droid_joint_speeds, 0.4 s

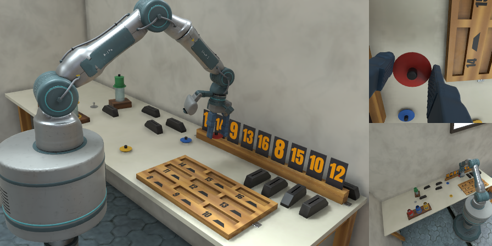R joints 9 49 86 0 53 -89, 620 -88 128, -13 2 -99, -98 17 13, 54. Torso joints 246. Base. Camera -304 -1155 740, 55 75 -37, 81 -58 3

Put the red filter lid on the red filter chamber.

[-0.01, 0.00, 0.01, 0.00, 0.00, 0.01, 0.43, 0.000, -0.009, 0.080, 0.000]
